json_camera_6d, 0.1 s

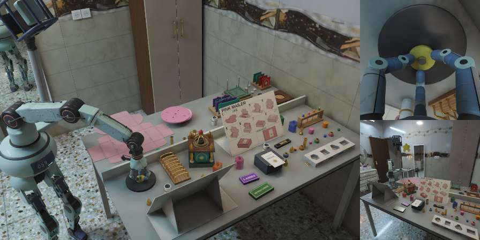R -219 316 1761, 3 82 57, 76 -38 52, 34, tips 0 -19 143, 26 15 147, -22 14 145. Base. Camera 1271, -4 -83 -56
{"arm": {"position": [-0.219, 0.316, 1.761], "rotation": [-0.649, -0.416, 0.638, 0.761, -0.385, 0.523], "gripper": 0.034, "thumb": [0.000, -0.019, 0.143], "index": [0.026, 0.015, 0.147], "middle": [-0.022, 0.014, 0.145]}, "base": [0.000, 0.000, 0.000]}

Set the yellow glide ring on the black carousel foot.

{"arm": {"position": [-0.223, 0.325, 1.749], "rotation": [-0.647, -0.415, 0.639, 0.762, -0.381, 0.524], "gripper": 0.010, "thumb": [0.000, -0.007, 0.138], "index": [0.001, 0.000, 0.133], "middle": [-0.002, 0.001, 0.134]}, "base": [0.000, 0.000, 0.000]}
